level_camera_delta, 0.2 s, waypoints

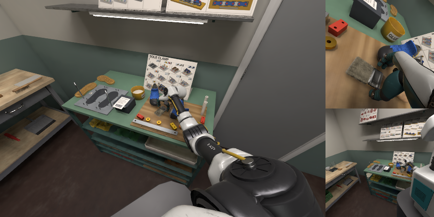R 5 637 639, -3 100 3, -77 -4 64, 66, tips 15 6 124, 23 87 125, 6 88 126, -10 40 66, -22 39 60. Base. Head -30 45. Camera 670, 0 71 70, 100 0 0

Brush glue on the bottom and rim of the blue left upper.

R500502499499500499501t500499500i500500500m499503500r500500500l500500500 B500500500 E501500
